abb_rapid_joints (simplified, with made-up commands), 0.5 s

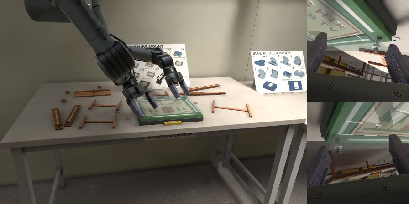R joints 42 22 -109 104 19 -103 125, 350 -87 60, 56 -37 -74, 66 74 12, 94. L joints 9 16 -11 84 -50 -35 28, 535 126 61, 45 -51 -73, 63 76 -14, 94. Torso joints 558. Base. Camera 347 -1058 485, 3 93 -37, 100 -2 3
T_ROB_R: MoveAbsJ [42.3,22.2,-109.5,104.1,19.3,-103.2,125.4], v10, fine, tool0;
T_ROB_R: g_MoveTo 94.0;
T_ROB_L: MoveAbsJ [8.6,15.6,-10.9,84.2,-50.2,-35.3,28.1], v10, fine, tool0;
T_ROB_L: g_MoveTo 94.0;
Set_torso [558.2];
Set_base [0.0,0.0,0.0];

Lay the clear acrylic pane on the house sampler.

T_ROB_R: MoveAbsJ [42.3,21.7,-109.8,103.0,19.4,-101.8,126.0], v10, fine, tool0;
T_ROB_L: MoveAbsJ [8.7,15.4,-11.3,83.0,-50.1,-34.4,27.5], v20, fine, tool0;
Set_base [0.1,-0.1,0.0];
